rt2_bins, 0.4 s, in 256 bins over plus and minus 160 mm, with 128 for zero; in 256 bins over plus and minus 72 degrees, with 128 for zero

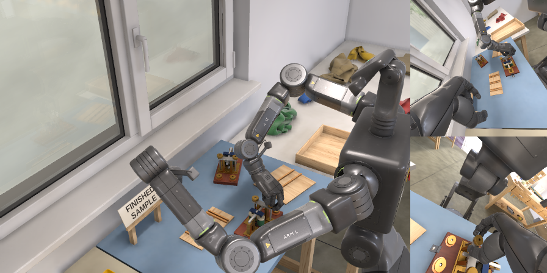R 300 12 97, 0 -1 -100, -97 24 0, 25, tips 22 25 124, 24 63 126, 6 66 125, -10 40 66, -21 39 60. L 449 380 344, 0 -1 -100, -26 97 -1, 17, tips 15 -24 124, 15 -69 126, 7 -43 74, -10 -40 66, -21 -40 59. Base. Camera -118 1156 1167, 43 -72 -54, -87 -49 -4

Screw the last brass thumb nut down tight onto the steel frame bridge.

0 128 128 127 128 127 49 255 130 148 121 126 118 125 127 117 124 128 128 124 128 129 124 128 128 128 128 128 128 210 128 128 128 128 128 128 128 128 128 128 128 128 128 128 128 128 128 128
